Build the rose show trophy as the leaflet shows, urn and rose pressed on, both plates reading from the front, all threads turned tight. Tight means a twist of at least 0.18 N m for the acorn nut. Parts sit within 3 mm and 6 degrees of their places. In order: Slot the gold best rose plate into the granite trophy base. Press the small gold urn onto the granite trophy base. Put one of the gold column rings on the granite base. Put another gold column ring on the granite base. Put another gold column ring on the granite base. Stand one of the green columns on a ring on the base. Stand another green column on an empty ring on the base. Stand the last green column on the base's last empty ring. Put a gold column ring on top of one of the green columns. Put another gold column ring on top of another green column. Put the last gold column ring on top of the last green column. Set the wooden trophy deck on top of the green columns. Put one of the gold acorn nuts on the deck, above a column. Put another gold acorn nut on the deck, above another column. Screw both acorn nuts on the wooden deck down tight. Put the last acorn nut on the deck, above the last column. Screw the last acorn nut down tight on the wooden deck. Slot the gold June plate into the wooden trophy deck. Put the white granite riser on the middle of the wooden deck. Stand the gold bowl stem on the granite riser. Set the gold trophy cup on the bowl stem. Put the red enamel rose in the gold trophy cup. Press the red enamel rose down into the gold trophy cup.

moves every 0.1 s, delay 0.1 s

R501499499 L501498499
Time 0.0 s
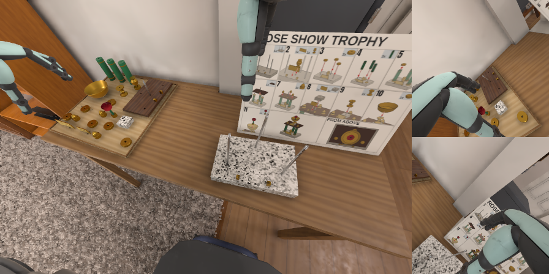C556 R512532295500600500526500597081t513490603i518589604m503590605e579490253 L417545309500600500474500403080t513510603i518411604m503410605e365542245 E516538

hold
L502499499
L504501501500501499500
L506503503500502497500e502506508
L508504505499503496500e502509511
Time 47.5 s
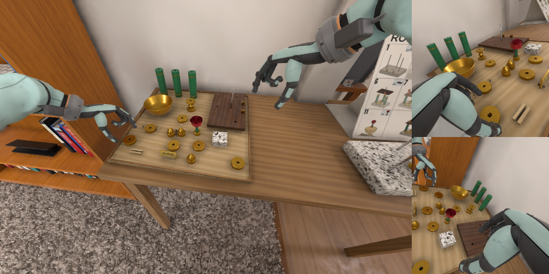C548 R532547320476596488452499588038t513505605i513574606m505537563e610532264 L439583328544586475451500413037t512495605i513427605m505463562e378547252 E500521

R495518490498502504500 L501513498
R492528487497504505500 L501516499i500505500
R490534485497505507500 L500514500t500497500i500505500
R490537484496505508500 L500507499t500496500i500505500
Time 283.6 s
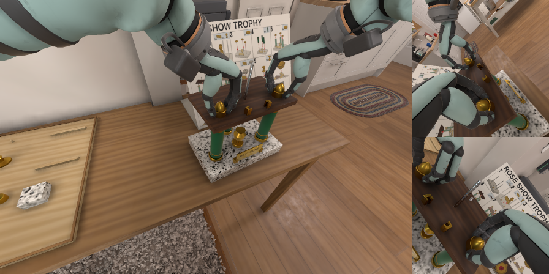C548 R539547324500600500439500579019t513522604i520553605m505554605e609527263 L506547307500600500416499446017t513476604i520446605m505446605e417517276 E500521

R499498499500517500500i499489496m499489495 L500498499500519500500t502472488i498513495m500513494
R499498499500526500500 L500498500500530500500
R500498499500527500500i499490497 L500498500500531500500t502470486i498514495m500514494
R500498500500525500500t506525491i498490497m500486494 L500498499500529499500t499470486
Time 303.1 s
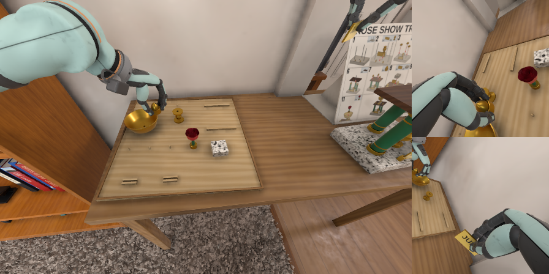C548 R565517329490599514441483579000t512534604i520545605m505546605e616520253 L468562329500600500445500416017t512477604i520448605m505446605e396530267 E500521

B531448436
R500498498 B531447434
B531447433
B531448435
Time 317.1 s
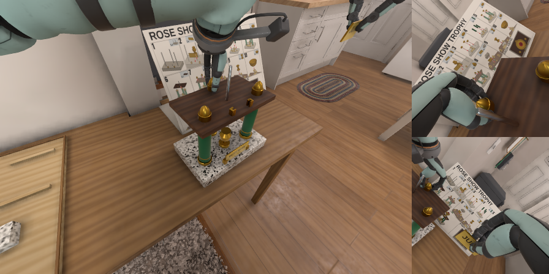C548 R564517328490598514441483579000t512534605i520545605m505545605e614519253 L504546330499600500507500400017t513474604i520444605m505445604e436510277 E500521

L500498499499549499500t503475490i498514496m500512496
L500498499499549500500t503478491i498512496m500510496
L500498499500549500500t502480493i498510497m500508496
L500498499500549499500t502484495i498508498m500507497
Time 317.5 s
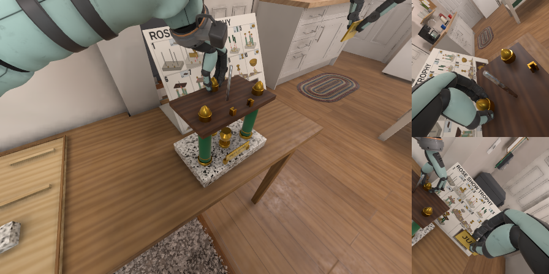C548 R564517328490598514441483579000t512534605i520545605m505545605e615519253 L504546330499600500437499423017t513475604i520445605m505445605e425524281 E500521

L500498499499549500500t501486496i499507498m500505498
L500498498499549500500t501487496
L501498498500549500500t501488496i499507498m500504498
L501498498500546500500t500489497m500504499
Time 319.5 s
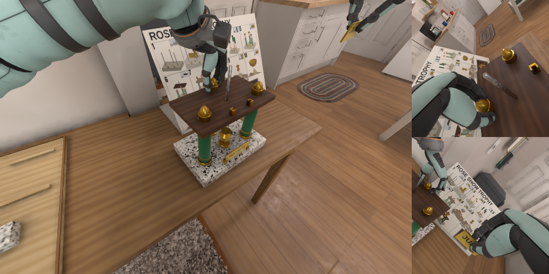C548 R564517328490598514441483579000t512534605i520545605m505545605e614519253 L504547330499600499455499410023t513478604i520442605m505443604e427521280 E500521

L499498499501451500500m500501500
L499498498501451500500
L499498498500450501500t500500499
L499497498500450501500
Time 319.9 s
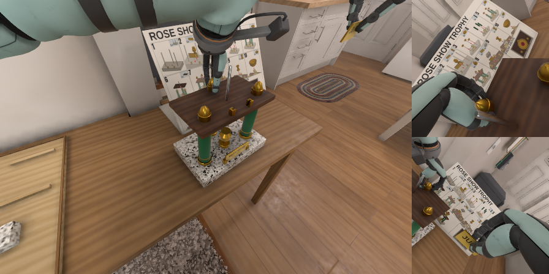C548 R564517328490598514441483579000t512534605i520545605m505545605e614519253 L503547330501600500529499404023t513478604i520442605m505443605e441508276 E500521

L500497498500454501500
L500497498500472500500t500500501
hold
L498498498500499500500
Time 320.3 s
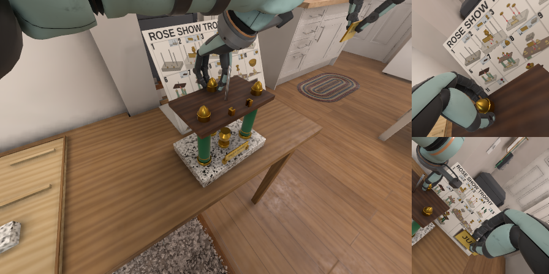C548 R564517328490598514441483579000t512534605i520545605m505545605e614519253 L503546330500600500580500439023t513479604i520442605m505443605e460504271 E500521

hold
L500498498500501500500t499499500i500502501m501501501
L500499499500508500500t500495499i500501500m501500500
L499499499500518500500t501484495i499506498m500506498
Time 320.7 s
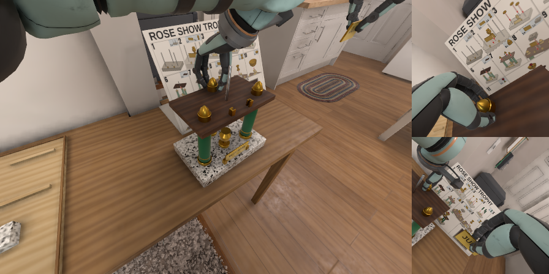C548 R564517328490598514441483579000t512534605i520545605m505545605e614519253 L503546330500600500580500440023t513479605i520442605m505443605e461503271 E500521

L498499499500532500500t503473490i498512496m499512495
L498499499500543500500t503471488i498513496m499514494
L498498499500548500500t502473488
L498498499500549499500t501474489
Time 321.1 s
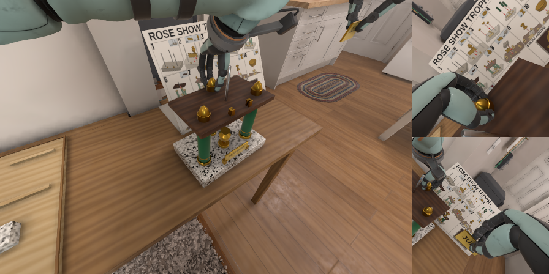C548 R564517328490598514441482579000t512534605i520545605m505545605e614519253 L504547330500600500545500411017t514474604i519445605m505445605e446505275 E500521

L498498499500549499500t500477490i499511496m500512495
L498498499500549500500t499479492i499510497m500511496
L498498500500550500500t499481493i499508498m500509497
Rt501514495m500495497 L499498500499550499500t498483494i499507498
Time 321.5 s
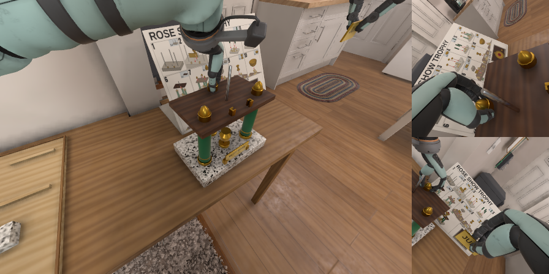C548 R564517328490598514441483579000t512534605i520545605m505545605e614519253 L504547330499600500472500404016t514474604i519445605m505445605e429517280 E500521

L499498500499549499500t498485495i500506498m500507497
L499498500500549499500t498487496i500505499
L499498500500549499500t498488496i500504499m501506498
L500498500499549499500m501505498
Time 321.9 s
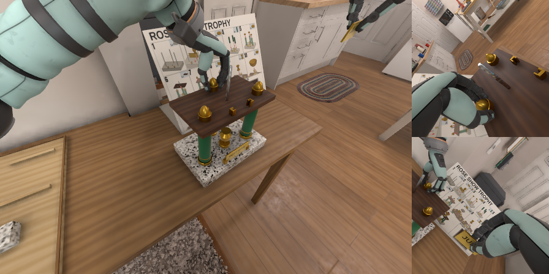C548 R564517328490598514441483579000t512534605i520545605m505546605e615519253 L504546330499600500413499450017t514475604i520445605m505445605e426530283 E500521

L500498499499549499500t497488496
L500499498500546499500
L501499498500529500500t498487496m499506498
L501498498500510500500t499486495m499507497
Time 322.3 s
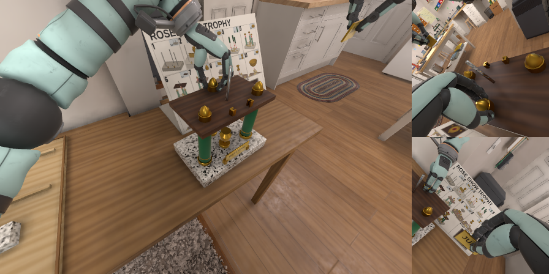C548 R564517328490598514441483579000t512534605i520545605m505546605e614519253 L503546330500600500402500521018t513475604i520445605m506444605e441532285 E500521

Lt499484495i499505499
hold
L499499498t499483494m500508497
hold
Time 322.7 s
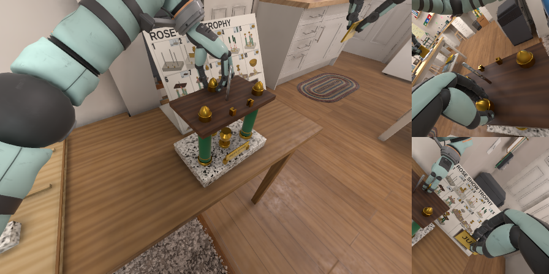C548 R564517328490598514441483579000t512534605i520545605m505546605e615519253 L503547330500600500404500529018t513475604i520445605m505445605e444531285 E500521

hold
hold
L499499498
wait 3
L499499498500499500500t499485495m500508497
L500498499500492500500t499493498i500503499m500504499
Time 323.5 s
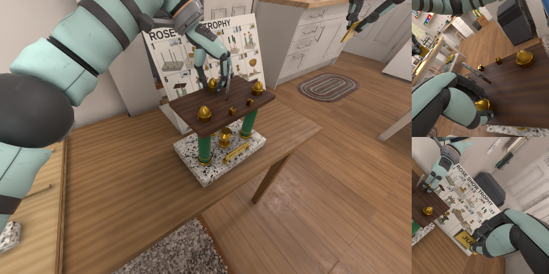C548 R564517328490598514441483579000t512534605i520545605m505546605e614519253 L503547330500600500404500529017t513475604i520445605m505444605e443531285 E500521

L502498499500482500500t501500500i500499500m499500500
L501498499500469501500t500501500m500499500
L500498499500457500500t501500500i500497500m500498500
L499498498501452499500t501500500m500498500
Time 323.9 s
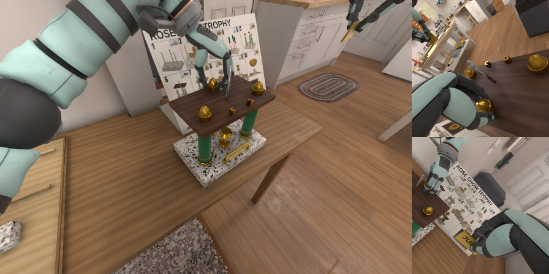C548 R564517328490598514441483579000t512534605i520545605m505546605e614519253 L504546330499600499400499501021t512478604i520444605m505444605e436533285 E500521

L499498497501452499500m500499500
L500498498500452500500t501499499
L500498499500452500500
L499498499500452499500
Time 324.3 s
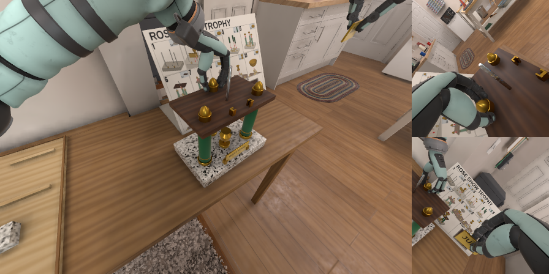C548 R564517328490598514441483579000t512534605i520545605m505546605e615519253 L504547330499600500426499433023t513478604i520442605m505442605e425527282 E500521

L499498498500452499500t500499500
Rt502514494 L500498498500452500500
L500498499500451500500
L500498499500451500500t500501500
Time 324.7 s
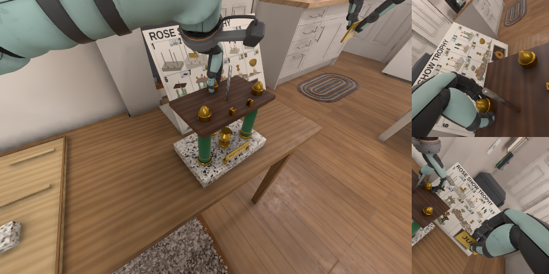C548 R564517328490598514441483579000t512534605i520545605m505546605e614519253 L504547330500600499490499400023t513478604i520442605m505442605e432514279 E500521

L499498498500451501500
L499498498500451501500
L500497498500455501500t500499500
L500497498500473501500
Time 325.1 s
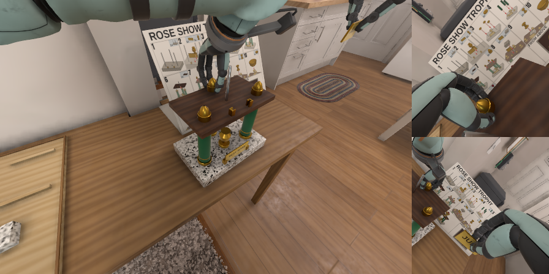C548 R564517328490598514441483579000t512534604i520545605m505546605e614519253 L503547330501600499561499421024t513479604i520442605m505442605e452504273 E500521

L500497498501491500500
hold
Lt500501500
L499499498499503500500t500499500i500501500m500502500
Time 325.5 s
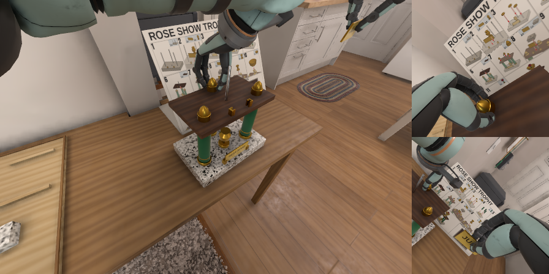C548 R564517328490598514441483579000t512534604i520545605m505546605e614519253 L503546330500600501579500439023t513478604i520442605m505442605e460503271 E500521

L499500499499515500500t500498500i499500500m500501500
L499500499500530500500t501486497i499506499m500506498
L498499498500542500500t503474491i498512497m499512495
L498498498499550500500t504467484i498516494m499516492
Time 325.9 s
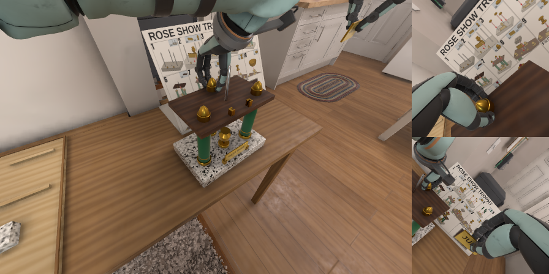C548 R564517328490598514441482579000t512534604i520545605m505546605e614519253 L503547330500600500562500422020t513476604i520444605m505443605e453504273 E500521

L498498499499553499500t502470485i498514495m499515493
L498498499500553499500t500472487i498515495m500516494
L498498500500553499500t500474488i499514495m500514494
L498498500500553499500t499477490i499512496m501513495
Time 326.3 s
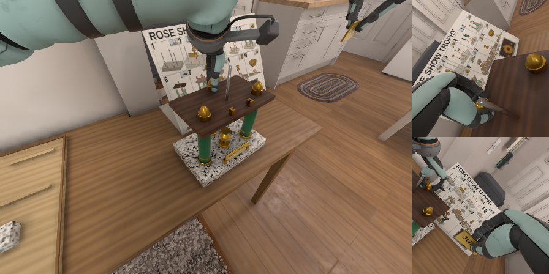C548 R564517328490598514441483579000t512534604i520545605m505546605e614519253 L504547330499600499488499401015t516473604i519445604m504445604e432514279 E500521

L499498500500553499500t498480492i499509497m501510496
L499498500500553499500t497484494i499507498m501508497
L499498499499554499500t496487496i499505499m500506498
L500498499499554500500t496489496i499504499m500505498
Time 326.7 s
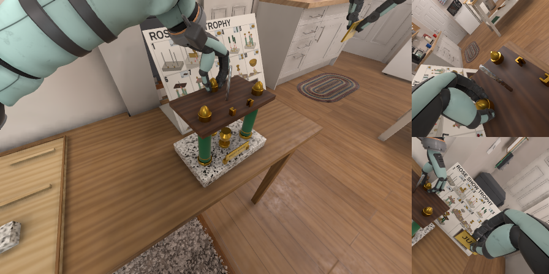C548 R564517328490598514441483579000t512534604i520545605m505546605e615519253 L504547330499600500420499441016t515475604i520446604m505445605e425528282 E500521

L500498499500553499500t496490497i499503499
L500498499500549499500t497490497m500505498
L500498499500531499500t497489497
L500498498500511500500t497486496i499505499m500507498
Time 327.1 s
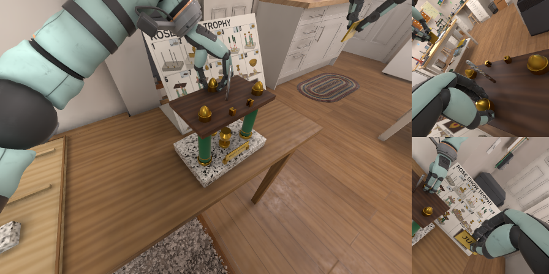C548 R564517328490598514441483579000t512534604i520545605m505546605e615519253 L503547330500600501401500516018t514475604i520445605m506444605e439532285 E500521

Lt498484495i499506499
Lt498483494i499507498m499509497
L501499499499498500500t498488497i499505499m499507498
L501499499499487500500t499496499i500502499m500502499
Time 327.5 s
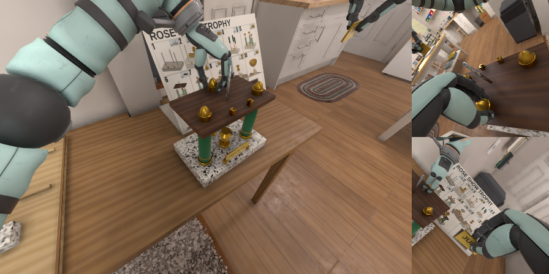C548 R564517328490598514441483579000t512534604i520545605m505546605e615519253 L503547330500600501403500525017t514475604i520446605m506444605e442532285 E500521

L500498499500473500500t500501500i500499500m501499500
L500499499500460500500i500498500m501498500
L500499499500451500500t500501500i500497500m500498500
L499498498500448499500m500498500
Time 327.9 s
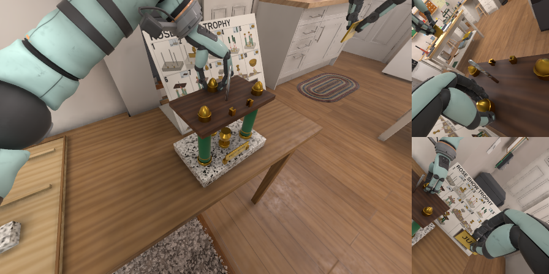C548 R564517328490598514441483579000t512534604i520545605m505546605e614519253 L504547330499600500401499487021t513478605i520445605m506443605e432533284 E500521

L500498497500448499500
L500498498500447499500t501499499i499500500
L500498499500447499500i500501500
L499498499500447500500t501501500
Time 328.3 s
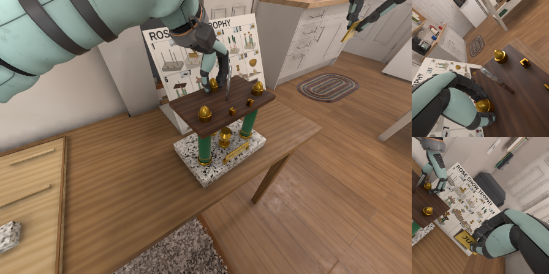C548 R564517328490598514441483579000t512534604i520545605m505546605e615519253 L504547330499600500441499419023t513478605i520443605m506442605e425523281 E500521

Rt503514495 L499498499500446500500
L500498499500446500500
L500498498500447501500t499500500i500499500
L499497498500447501500
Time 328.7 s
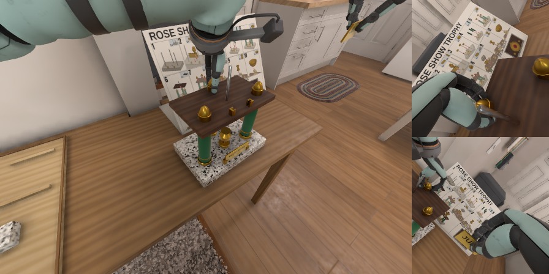C548 R564517328490598514441483579000t512534604i520545605m505546605e614519253 L504547330501600499519499402024t514479604i520444605m506442605e439509277 E500521

L499497498501450501500
L500497498501469501500
hold
Li500499501
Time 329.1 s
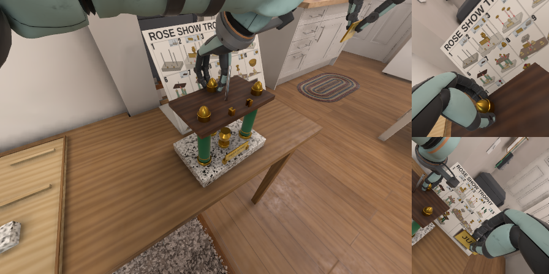C548 R564517328490598514441483579000t512534604i520545605m505546605e614519253 L503547330500600500576500435024t513479604i520443605m506442605e459503271 E500521

Lm499500500
L499498498500502500500t500497500i500501500m499503500
L499498498500511500500t500496499i499502499m499502499
L499499498500522500500t501485496i499508498m500508497
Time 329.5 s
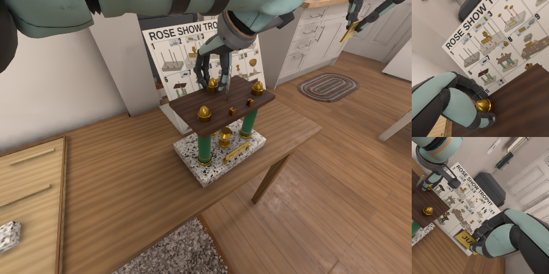C548 R564517328490598514441483579000t512534604i520545605m505546605e614519253 L503547330500600500576500435024t513479604i520442606m505442605e459503271 E500521

L498499499499536500500t500498500i500501500m500501500
L498499499499547500500t501487497i499506499m500507498
L498499499500552499500t501475490i498512496m500513495
L498499499500553499500t502470486i498514495m499515493
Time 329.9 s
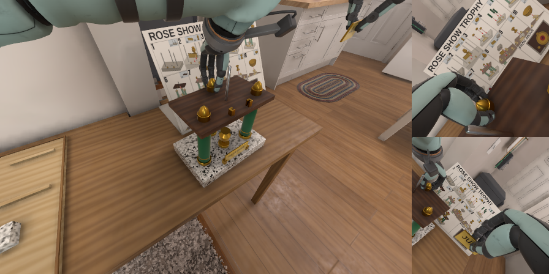C548 R564517328490598514441482579000t512534604i520545605m505546605e614519253 L503547330499600500533500406018t514476604i520445605m505444605e443506276 E500521

L498499499500553499500t501474488i498512496m499513494
L499498500499553499500t500476490m499513495
L498498500499553499500t499479492i499510497m501512496
L498498500500554499500t498481493i500509497m501510496
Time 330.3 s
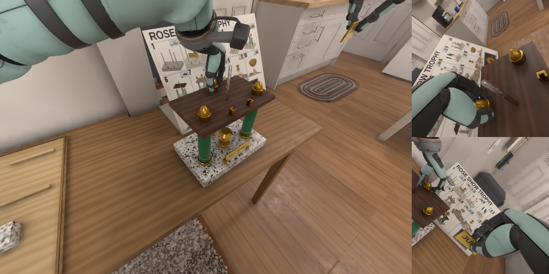C548 R564517328490598514441483579000t512534604i520545605m505546605e614519253 L504547330499600500454499411016t515474604i519446605m504445604e427521280 E500521

L499498500500553499500t497484494i500507498m501508497
L499499500500553500500t497487496i499505499m500506498
L500499499499553500500t496489497i499503499m500505498
L500499499499550499500t496491497m500505498
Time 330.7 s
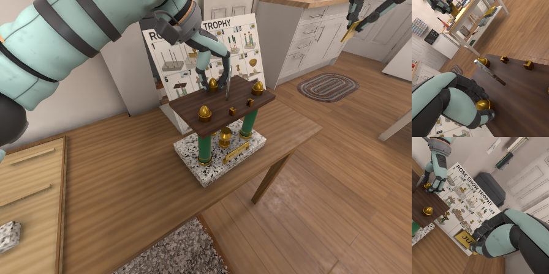C548 R564517328490598514441483579000t512534604i520545605m505546605e615519253 L503547330499600501404499473017t515475604i520446605m506445605e429532284 E500521

L500499499500531499500t496492497i499503499m500504498
L500499499500511500500t496492498
Lt497488496i499504499m499506498
Lt498482494i499506498m499508497
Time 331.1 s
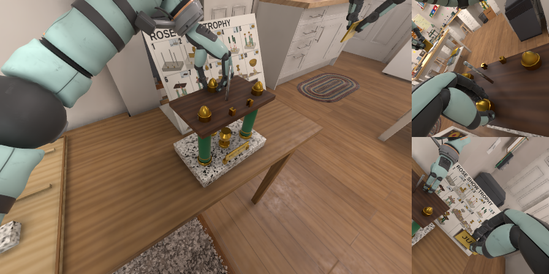C548 R564517328490598514441483579000t512534604i520545605m505546605e614519253 L503547330500600501402500520018t514476604i520446605m506445605e440532285 E500521

L499499499500500500500t498481494i499507498m499509497
hold
Lm500509497
hold
Lt498485495i499506498m500508497
L501499499499492500500t499494498i500503499m500503499
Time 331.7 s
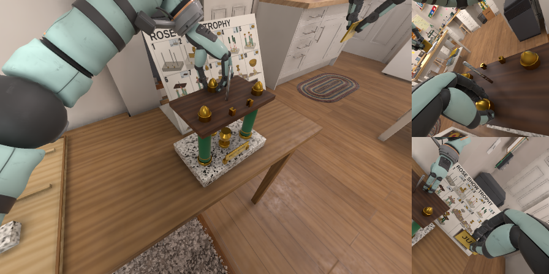C548 R564517328490598514441483579000t512534604i520545605m505546605e614519253 L503547330500600501402499521017t514475604i520446605m505445605e441532285 E500521

L501499499499481499500t500501500i500499500m499500500
L501499500500467500500m500499500
L500499499500454500500t500501500i500497500m500498500
L499498498500448499500m500498500
